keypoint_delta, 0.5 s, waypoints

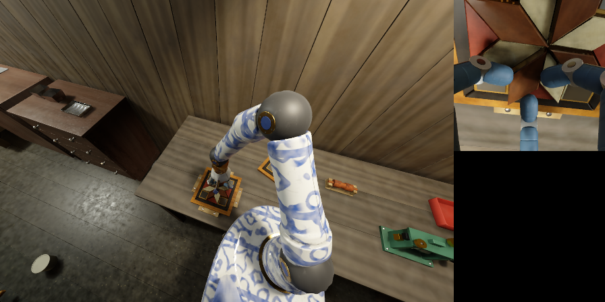R -27 746 313, 0 100 1, -76 0 66, 28, tips 0 -25 132, 18 10 132, -18 10 133. Base. Camera 1582, 0 83 56, 100 0 0

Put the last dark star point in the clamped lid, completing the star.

R500504500496501503503500497t500502499i499498500m501499500
